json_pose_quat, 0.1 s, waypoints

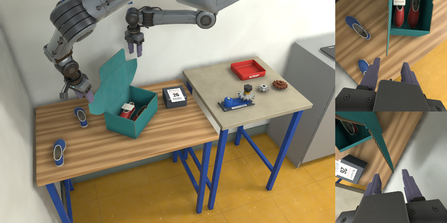R 444 24 285, 3 -2 -100, 100 9 3, 47. L 302 457 301, 10 -30 -95, -98 -19 -4, 47. Base. Camera -623 979 1083, 50 -57 -65, -75 -66 0
{"right": {"position": [0.444, 0.024, 0.285], "rotation": [0.017, 0.674, 0.739, 0.003], "gripper": 0.047}, "left": {"position": [0.302, 0.457, 0.301], "rotation": [0.084, 0.759, -0.631, 0.134], "gripper": 0.047}, "base": [0.000, 0.000, 0.000]}

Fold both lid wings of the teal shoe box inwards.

{"right": {"position": [0.445, 0.038, 0.279], "rotation": [0.000, 0.596, 0.803, 0.002]}, "left": {"position": [0.317, 0.457, 0.291], "rotation": [0.102, 0.791, -0.587, 0.139]}, "base": [0.000, 0.000, 0.001]}
